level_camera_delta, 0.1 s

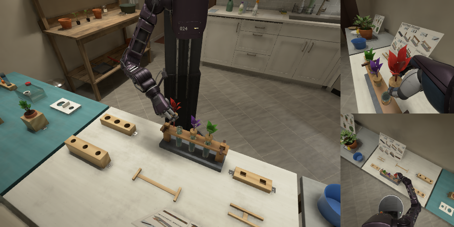R 15 490 555, 58 81 9, 17 -1 -99, 26, tips 12 19 104, 19 57 105, 5 59 105, -9 36 47, -18 35 43. Base. Camera 724, 0 66 75, 100 0 0

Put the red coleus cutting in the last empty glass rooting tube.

R520514506500494499486t501507499i500496499m500496499r500500500l501500501 B500500500
